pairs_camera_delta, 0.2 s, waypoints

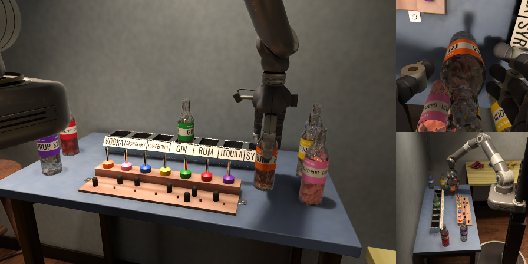R 194 42 773, -1 95 31, 23 -30 93, 75, tips 0 -50 176, 30 49 178, 0 49 178, -30 48 178. Camera 406, 1 -95 -31

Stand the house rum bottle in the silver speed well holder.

position x=-1 y=-1 z=+0 rotation rx=+0.2 ry=+0.0 rz=+0.1 grip=-20 thumb thumb_x=+0 thumb_y=+12 thumb_z=+0 index index_x=+0 index_y=-12 index_z=+0 middle middle_x=+0 middle_y=-12 middle_z=+0 ring ring_x=+0 ring_y=-12 ring_z=+0
